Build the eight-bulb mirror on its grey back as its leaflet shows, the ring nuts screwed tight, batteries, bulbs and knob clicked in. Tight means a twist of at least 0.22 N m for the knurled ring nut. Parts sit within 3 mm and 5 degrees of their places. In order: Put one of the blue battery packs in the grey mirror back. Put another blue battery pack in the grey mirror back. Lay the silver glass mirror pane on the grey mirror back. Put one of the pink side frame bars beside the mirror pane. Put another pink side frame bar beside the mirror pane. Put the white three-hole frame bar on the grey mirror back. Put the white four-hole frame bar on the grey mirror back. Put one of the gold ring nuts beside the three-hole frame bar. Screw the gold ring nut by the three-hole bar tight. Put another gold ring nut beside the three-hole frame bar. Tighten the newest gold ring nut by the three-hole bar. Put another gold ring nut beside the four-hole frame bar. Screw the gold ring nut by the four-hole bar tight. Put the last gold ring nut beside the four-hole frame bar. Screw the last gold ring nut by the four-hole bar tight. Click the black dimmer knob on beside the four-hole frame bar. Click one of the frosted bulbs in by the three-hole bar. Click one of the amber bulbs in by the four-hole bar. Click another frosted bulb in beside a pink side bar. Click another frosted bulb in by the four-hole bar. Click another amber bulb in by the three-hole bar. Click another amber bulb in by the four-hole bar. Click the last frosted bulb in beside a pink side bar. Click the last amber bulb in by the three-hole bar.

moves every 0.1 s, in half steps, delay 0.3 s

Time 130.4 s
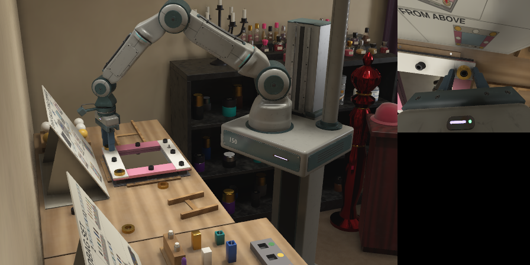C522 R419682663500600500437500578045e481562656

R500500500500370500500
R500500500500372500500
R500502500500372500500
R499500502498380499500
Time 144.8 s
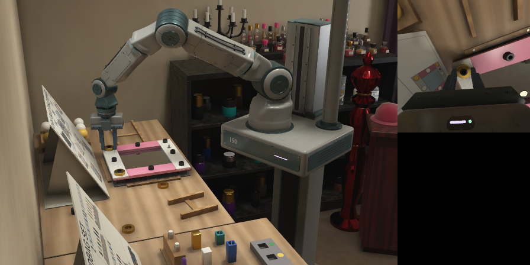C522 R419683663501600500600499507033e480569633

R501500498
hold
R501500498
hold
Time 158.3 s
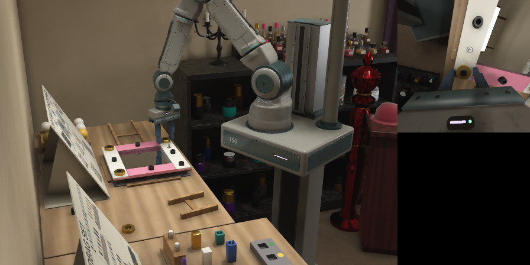C522 R469682681501600500427500431045e505544684

hold
R500500500500550500485
R500500500502600501500
R500500500502628501500
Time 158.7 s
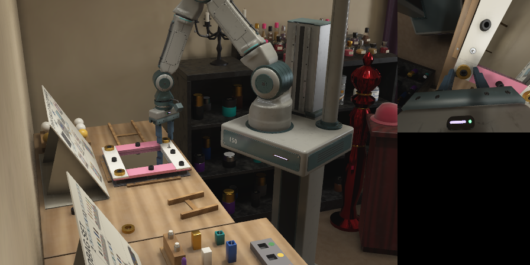C522 R469682681501600500432500427045e506544685

R500500500500630500500
R500500500500628500500
R500500500500628500500
R498500499502628501500
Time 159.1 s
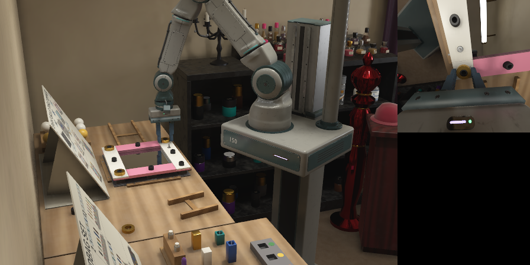C522 R469682681500600500401500484035e504543680

R498500499500628500500
R498500499500628500500
R497500501502628501500
R497500501502628501500e485504450
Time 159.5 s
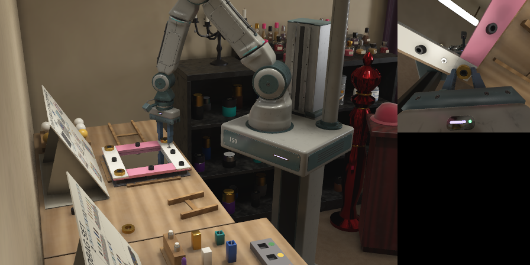C522 R469682681500600500426500567035e502542672

R497500501502628501500
R497500501502630501500
R497498501502630501500
R497498501502628501500
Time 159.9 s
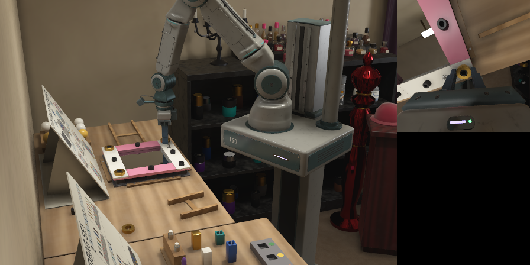C522 R469682681501600500507500600035e499543664

R499498502502628501500
R499498502502628501500
R499498502502628501500
R499498502502628501500
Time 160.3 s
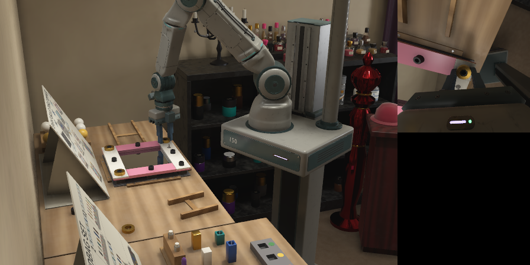C522 R469682681501600500582500557035e496545654

R499498502502628501500
R499498502502628501500
R499498502502628501500
R499498502502628501500
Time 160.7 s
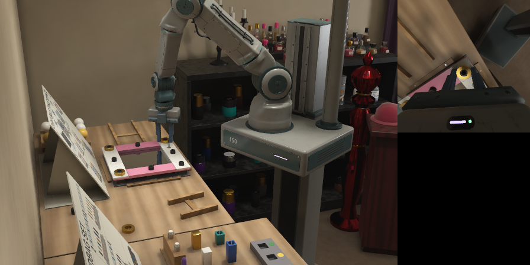C522 R469682681501600500596499471035e493548644

R499498502502612501500
R500498500500530500500
R500498500500438500510
R500498500500384500500
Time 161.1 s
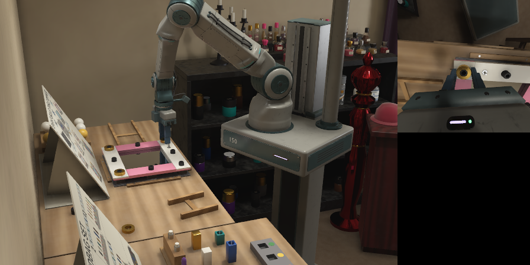C522 R469682681501600500538499407035e490553634

R502498501500372500500
R503500499500370500500
R502500501498370499500
R500500500499370497500
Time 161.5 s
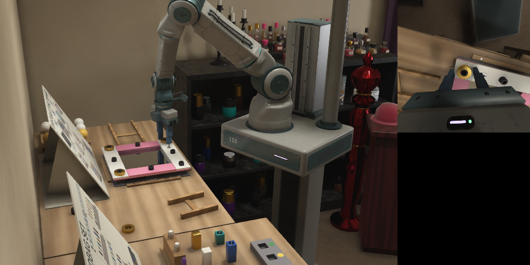C522 R469682681501600500571500430045e491552636

R500500500500372500500
R501500498500372500500
R500500500498372499500
R500500500499370497500
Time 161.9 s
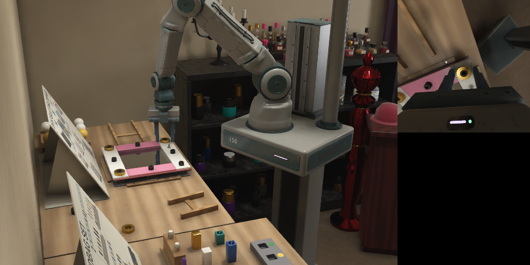C522 R469682681501600500599499513045e494547646

R500500500498372499500
R500500500500372500500
R500500500500372500500
R501500498500372500500
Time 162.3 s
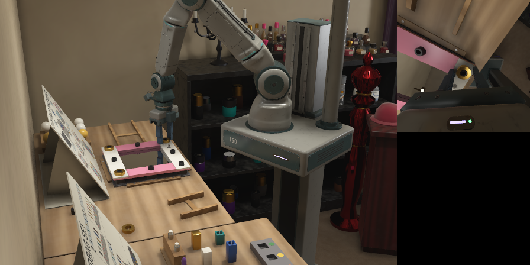C522 R469682681501600500552499586045e496544656

R503500499498372499500
R502500501498372499500
R499500502500372500500e510500533
R500500500500372500500
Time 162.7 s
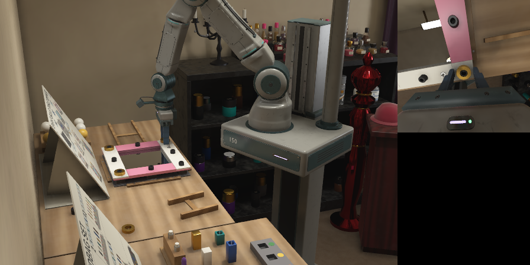C522 R469682681500600500465500594045e499543665

R501500498500372500500
R500500500500372500500
R500500500500372500500
R500500500498372499500
